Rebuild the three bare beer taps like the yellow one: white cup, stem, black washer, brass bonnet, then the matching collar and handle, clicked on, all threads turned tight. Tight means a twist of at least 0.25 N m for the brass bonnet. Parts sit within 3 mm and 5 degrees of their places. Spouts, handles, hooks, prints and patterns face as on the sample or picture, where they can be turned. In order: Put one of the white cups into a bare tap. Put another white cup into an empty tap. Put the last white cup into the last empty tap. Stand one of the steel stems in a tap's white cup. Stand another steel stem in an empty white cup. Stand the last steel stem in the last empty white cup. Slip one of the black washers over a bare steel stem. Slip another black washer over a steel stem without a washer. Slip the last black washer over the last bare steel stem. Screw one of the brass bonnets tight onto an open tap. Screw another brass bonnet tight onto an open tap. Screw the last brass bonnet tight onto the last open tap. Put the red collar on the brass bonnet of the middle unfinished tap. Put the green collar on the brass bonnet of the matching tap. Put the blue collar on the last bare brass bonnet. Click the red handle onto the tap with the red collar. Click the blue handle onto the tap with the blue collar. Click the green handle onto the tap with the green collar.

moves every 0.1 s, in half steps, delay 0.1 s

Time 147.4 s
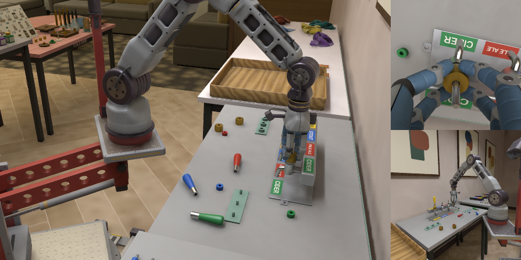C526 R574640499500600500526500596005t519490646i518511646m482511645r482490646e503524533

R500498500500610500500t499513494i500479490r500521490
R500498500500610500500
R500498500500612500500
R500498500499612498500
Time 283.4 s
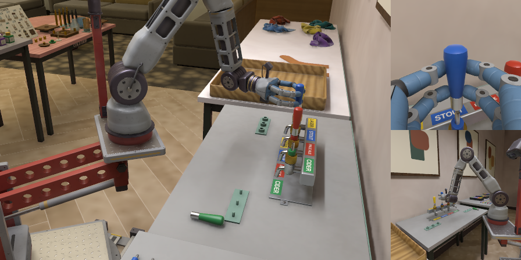C526 R587614549580505440440500420017t518484645i518517646m482514645r482486644e505522578

R501510498501500502500
R503518497502500506500
R503518497
R500514500
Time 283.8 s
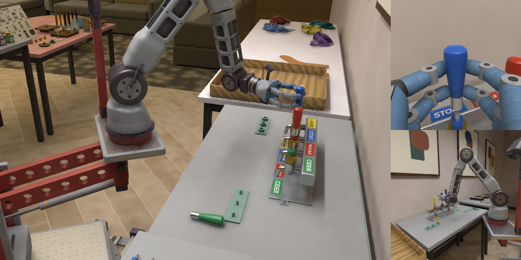C526 R588617549580507440440499420017t518484645i518517646m482514645r482486644e507523578

R500514500
R500510500
R500506500
hold
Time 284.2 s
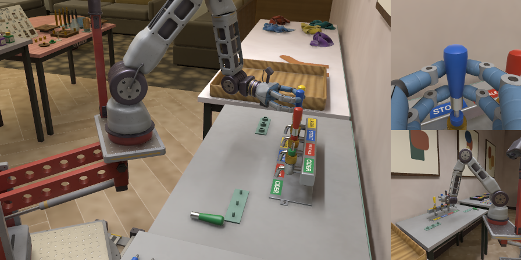C526 R588619549580507440440499420017t518484645i518517646m482514645r482486644e509525579

hold
hold
R500514500
R500526500
R502526499
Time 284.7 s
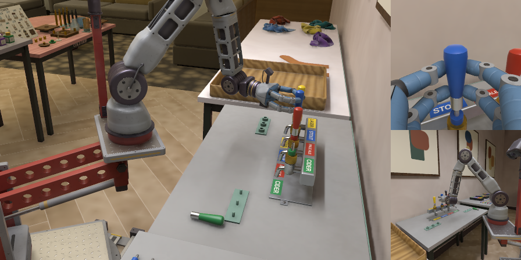C526 R588621549580508440440499420017t518484645i518517646m482514645r482486644e511527579

R500516500
R500514500
R500516500
R500520500
